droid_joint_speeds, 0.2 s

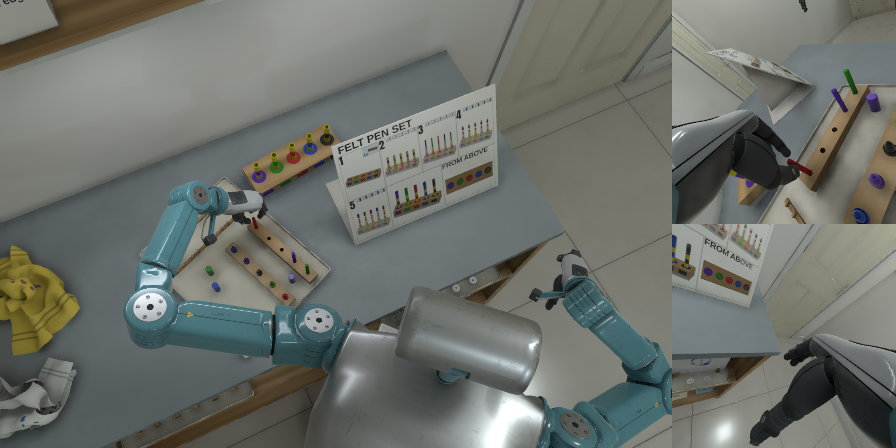R joints 68 43 -39 140 49 -114 64, 463 -193 137, 0 1 -100, 100 0 0, 96, tips 15 -12 123, 21 106 124, 4 106 125. L joints 80 116 -80 105 136 -55 -69, 348 520 88, 4 -3 -100, -76 65 -5, 7, tips 15 -31 124, 15 -63 126, 6 -43 74. Torso joints 178. Base. Camera -74 121 1384, 35 15 -93, 40 -92 0

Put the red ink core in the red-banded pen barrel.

[0.00, 0.00, 0.00, 0.00, 0.00, 0.00, 0.00, 0.00, 0.000, 0.000, 0.000, 0.000, 0.000, 0.000, 0.000, 0.000, 0.000, 0.00, -0.01, -0.03, -0.01, 0.00, 0.02, -0.03, 0.93, 0.000, 0.000, 0.000, 0.000, 0.000, 0.000, 0.000, 0.000, 0.000, 0.000, 0.000, 0.000, 0.00]
